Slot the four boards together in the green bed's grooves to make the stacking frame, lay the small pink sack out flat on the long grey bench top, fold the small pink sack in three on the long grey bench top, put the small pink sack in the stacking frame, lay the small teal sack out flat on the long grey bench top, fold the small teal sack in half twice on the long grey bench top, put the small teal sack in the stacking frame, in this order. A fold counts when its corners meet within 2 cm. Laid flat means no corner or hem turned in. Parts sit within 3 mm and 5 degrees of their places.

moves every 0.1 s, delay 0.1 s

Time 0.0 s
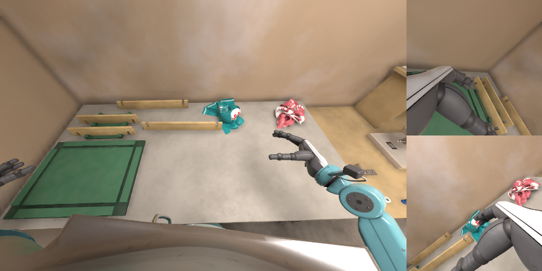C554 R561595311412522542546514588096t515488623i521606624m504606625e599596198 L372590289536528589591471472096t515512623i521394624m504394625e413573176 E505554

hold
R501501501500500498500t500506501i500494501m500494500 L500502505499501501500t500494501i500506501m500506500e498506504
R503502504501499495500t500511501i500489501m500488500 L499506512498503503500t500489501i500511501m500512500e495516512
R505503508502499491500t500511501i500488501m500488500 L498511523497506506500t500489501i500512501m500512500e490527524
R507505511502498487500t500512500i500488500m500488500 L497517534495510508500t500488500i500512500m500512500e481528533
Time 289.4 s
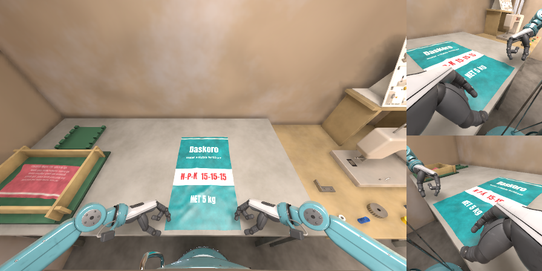C546 R536643277444571459448508585021t515522624i515572625m506544574e617590221 L465643277556572459448492415020t515478624i515429625m506456575e385591219 E500546

hold
hold
hold
hold
R499501499500501499500 L500501501500500501500
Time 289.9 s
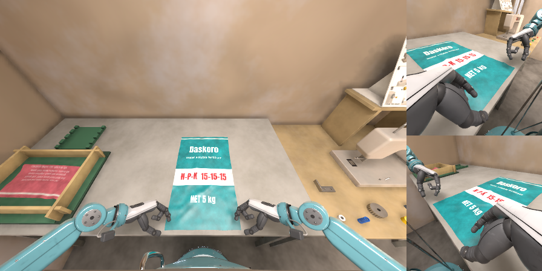C546 R536643277444572459448508585021t515522624i515572625m506544574e615592219 L465643277556572459448492415020t515478624i515429625m506456575e385591219 E500546

R499502498501501499500 L500502501
R499502498501501499500 L500502501501499501500
R500502499
R500501499 L499501500
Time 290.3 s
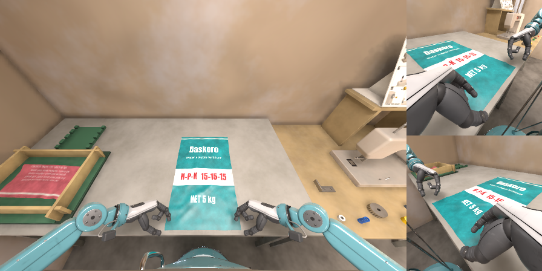C546 R536644277444572460449508586021t515522624i515572625m506544574e615592218 L465644277556572459448492415020t515478624i515429625m506456575e386591219 E500546

hold
hold
hold
R500505500 L500504500
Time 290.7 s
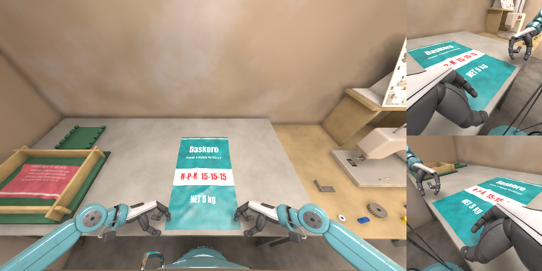C546 R535644277444573460449508586021t515522624i515572625m506544574e614592218 L465644277556573460449492415020t515478624i515429625m506456575e386591219 E500546

R500510500 L501509500
R499515500 L501515500
R500518500 L500518501
R500518500 L500518500
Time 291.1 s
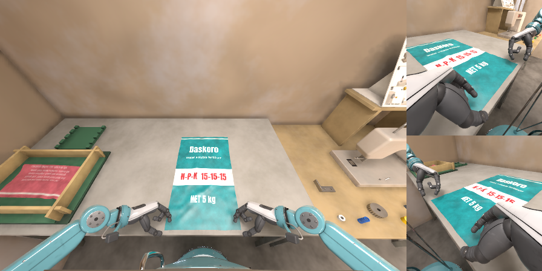C546 R535649277444573460449508586021t515522624i515572625m506544574e613593218 L465649277556573460449492415020t515478624i515429625m506456575e387592219 E500546

R500515500 L500515500
R500510500 L500511500
R500507499 L500507499
R501506493500500500500 L499506493499501500500i500499501
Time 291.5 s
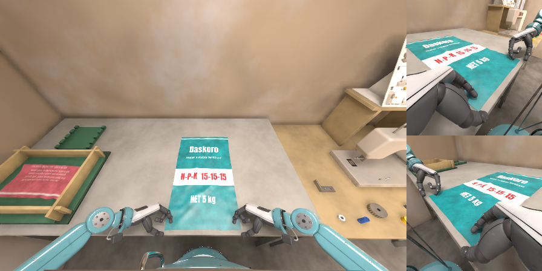C546 R535654277444573461449507586020t515522624i516571625m506544574e611596218 L465654278556573460449493414020t515478624i515430625m506456575e389595219 E500546

R501506487500499502500 L499506487500502498500
R501507485504498505500 L499507485505502495500i499499501
R501509488510498507500 L499508487510501493500
R501510490514499508500i499498500 L499509489513501491500
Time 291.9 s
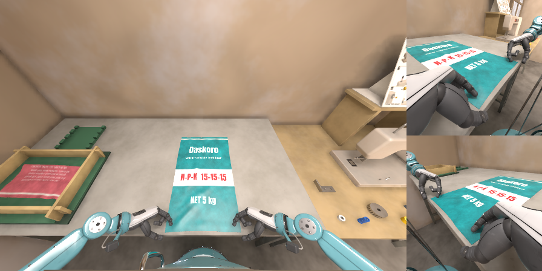C546 R535654274439571465448499586021t515522624i516574625m506544574e611595215 L465654275560571465448502415021t515478624i516426626m506456575e389594216 E500546

R501510490514499509500i499497500 L500510491514501491500i498503500
R501510490514499509500i499495500 L500510491514501491500i499504500
R500509491514499509500t500502500i499496500 L500509491514501491500t500497500i499505500
R500508493511499507500t500504500i500493500 L500508492511501492500t500495500i500509499
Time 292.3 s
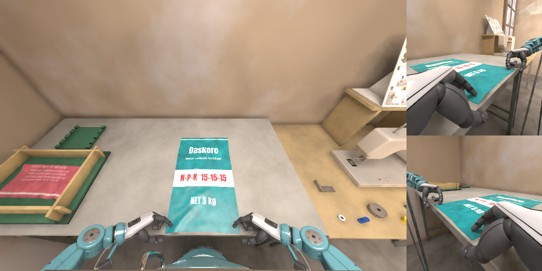C546 R536656272429568481451472582023t515522624i515576626m506544574e604597206 L464656273571568480450528418023t515478624i515424626m506456575e396597207 E500546

R499506495508500505500t500504500 L501506494508501495500
R499504496505500503500t500504500i500492499 L501504496506501497500t500496500i500505499
R499503496504499502500t500503500i500491499 L500503497504500498500t500498499i501508498m500500499
R500503497504499502500t500501500i500493499 L500503497503500498500t501494499i502512498m500500497
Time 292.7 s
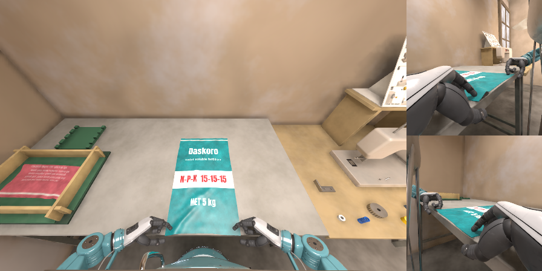C546 R535657271424564489454458578018t515527624i515575626m506544574e597600201 L465657271576564488452543423016t515473624i515426626m506456575e403600203 E500546

R500503497503499502500t500505499i501489498m500500498 L500503497503501497500t501490497i502517497
R500503497503500502500t501510497i502484496m500500497 L500502497503501497500i501515497m500500497
R500503497504500503500t500508498i501487497m500500497 L500503497504501498500t500496499i500510498m500500497
R500503497505499503500t501507498i501487497m500500497 L500504497505500497500t500497500i500510498m500500497
